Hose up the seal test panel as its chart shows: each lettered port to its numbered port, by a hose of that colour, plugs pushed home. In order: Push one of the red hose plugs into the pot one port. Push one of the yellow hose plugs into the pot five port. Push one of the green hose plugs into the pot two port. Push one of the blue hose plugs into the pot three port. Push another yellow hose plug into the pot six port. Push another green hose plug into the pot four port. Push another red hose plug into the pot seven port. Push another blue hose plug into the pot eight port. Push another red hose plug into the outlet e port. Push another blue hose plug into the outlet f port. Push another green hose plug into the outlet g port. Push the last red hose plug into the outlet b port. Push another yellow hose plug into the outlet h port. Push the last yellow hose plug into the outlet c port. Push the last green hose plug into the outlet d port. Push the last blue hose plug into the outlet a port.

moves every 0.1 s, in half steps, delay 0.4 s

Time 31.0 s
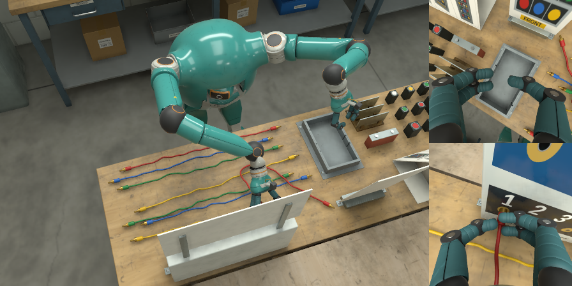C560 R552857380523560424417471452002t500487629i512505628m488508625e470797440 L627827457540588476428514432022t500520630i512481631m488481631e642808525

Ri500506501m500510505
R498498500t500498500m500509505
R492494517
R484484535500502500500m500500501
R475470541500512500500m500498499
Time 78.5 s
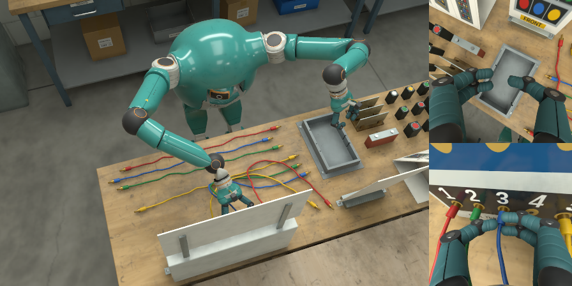C560 R529857373543557430413505451004t500487629i512509629m488508627e439799440 L627827457540588476428514432022t500520630i512481631m488481631e642808525

R499500502t500498500m500508503
R492494517m500506503
R484484535500502500500m500501501e479480514
R475470541500512502500m500498500e482472517
R465462540501522504500e488468517
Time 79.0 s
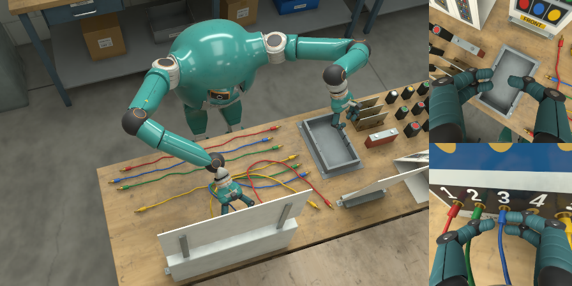C560 R529857374543557429413504451016t500482630i512516631m488514629e439799440 L627827456540588476428514432022t500520630i512481631m488481631e642808525

R450464531502532508500m500498499
R433470521502536508500
R415488507504538507500
R402500496504538507500
R399506490502538510500e475492515
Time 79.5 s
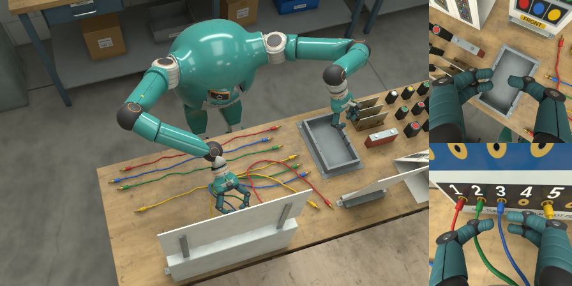C560 R523852382536557426409504458019t500481629i512517630m488518631e434794444 L627828456540588476428515432022t500520630i512481631m488481631e642808525

R401508490502538510500
R401508490502538508500
R398508489504538507500
R398508489504538507500
R400508488502538508500e482502509
